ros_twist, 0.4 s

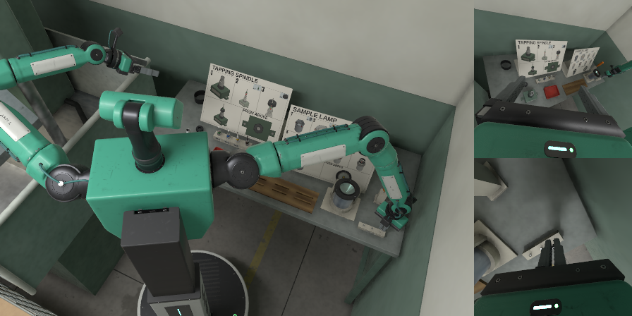R 55 -837 872, -1 1 -100, -80 -59 1, 5. L 562 41 1347, 23 -78 -58, -85 -45 27, 110. Base. Camera -562 -188 2283, 59 -5 -81, -9 -100 -1

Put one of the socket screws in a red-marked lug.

right_twist: {linear: {x: 0.060, y: 0.042, z: 0.219}, angular: {x: -0.02, y: 0.00, z: 0.06}}
right_gripper: {position: 0.000}
left_twist: {linear: {x: 0.001, y: 0.001, z: 0.000}, angular: {x: 0.00, y: 0.00, z: 0.00}}
left_gripper: {position: 0.110}
cmd_vel: {linear: {x: 0.000, y: 0.000}, angular: {z: 0.000}}
